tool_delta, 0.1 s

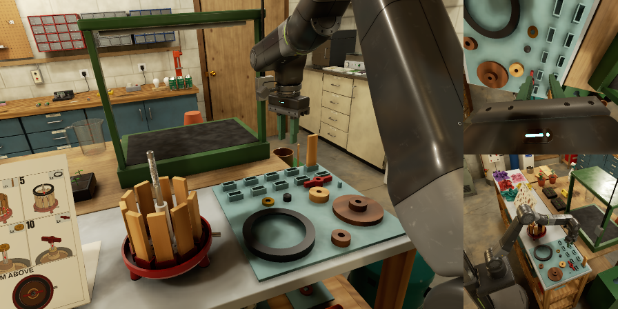R 140 291 750, -1 100 0, -60 0 80, 34. Base. Camera 471, -3 41 91, 100 7 0

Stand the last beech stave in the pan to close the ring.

R446510504500499514500 B500500500
